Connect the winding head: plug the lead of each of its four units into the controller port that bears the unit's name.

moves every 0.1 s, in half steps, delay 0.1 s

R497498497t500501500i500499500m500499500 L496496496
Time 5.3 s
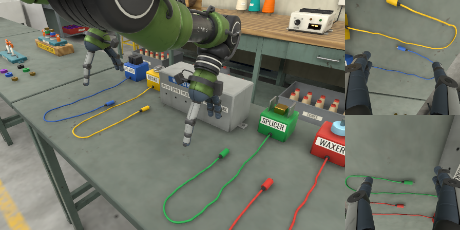C532 R517589378500600500558500582126t500425646i512574647m488574647e480503326 L439578444500600500442500418126t500575645i512426647m488426647e398492395

R494498500501496499500t500509500i500491500m500491500
R487502504504488499500t500512500i500488500m500488500
R478504512506478497500t500511500i500489500m500489500
R468506519507466496500t500510499i500490499m500490499
R462506525508460494500t500511500i500489500m500489500
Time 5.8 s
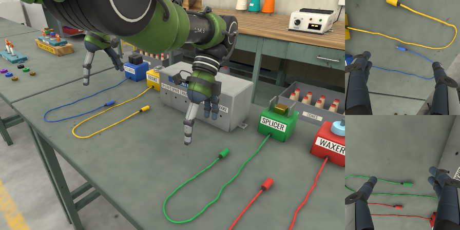C532 R515590379500600502553499585109t500436646i512562647m488562647e478504325 L439578444500600500442500418126t500575645i512426647m488426647e398492395

R459504527510454496500t500511500i500489500m500489500
R457502527510454496500t500512500i500488500m500488500
R457500527507452496500t500511500i500489500m500489500
R457498527507452496500t500511500i500489500m500489500
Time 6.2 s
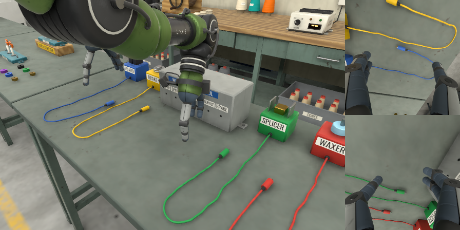C532 R509591384502600507531493595084t500449646i512550647m488550647e472508325 L439578444500600500442500418126t500575645i512426647m488426647e398492395

R459498527504452496500t500511500i500488500m500488500
R459496527504452496500t500501500i500499500m500499500
R458496529504452496500t500513498i500490499m500490499
R458494526501452496500t500504500i500496500m500496500
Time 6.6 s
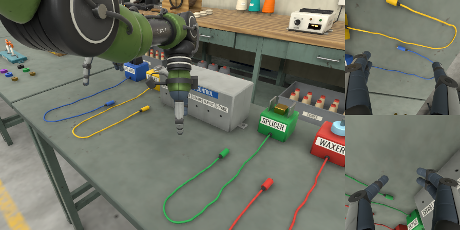C532 R502591389502599510503489599060t500461646i512538647m488538647e466510325 L439578444500600500442500418126t500575645i512426647m488426647e398492395

R458492526501454496500t500505500i500495500m500495500
R459490527500454494500t500513497i500489498m500489498
R459490525499452496500t500501500i500499500m500499500
R459488525497452494500t500498500i500501500m500501500
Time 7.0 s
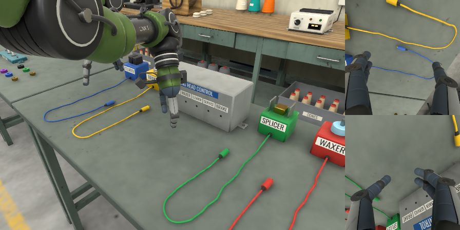C532 R496590394501599512476489596047t500468645i512532646m488532646e461511325 L439578444500600500442500418126t500575645i512426647m488426647e398492395

R458486523497452494500
R459484522497454494500
R459484522494454494500
R462486519494456494500
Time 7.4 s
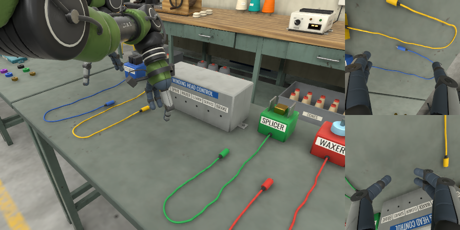C532 R489588398501599510450492586049t500467645i512532646m488532646e456511326 L439578444500600500442500418126t500575645i512426647m488426647e398492395

R466486515494460494500
R472488512496466496500
R477490509496474496500
R485492504497482497500
